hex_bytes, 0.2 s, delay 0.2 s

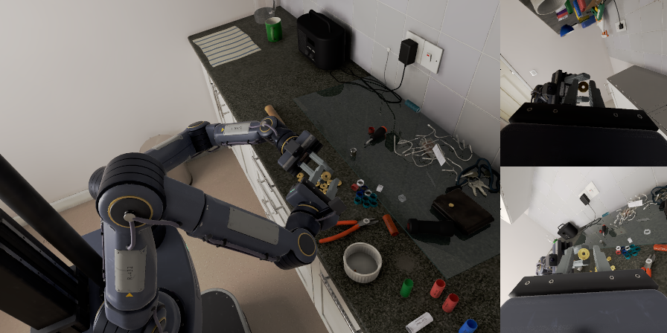R 77 618 529, 42 16 89, 66 63 -42, 37. L 73 629 550, 51 -4 -86, 74 -49 46, 19. Camera 844, -12 72 69, 99 17 0

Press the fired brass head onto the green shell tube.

800800800800800800FFF800800800800800800FFF
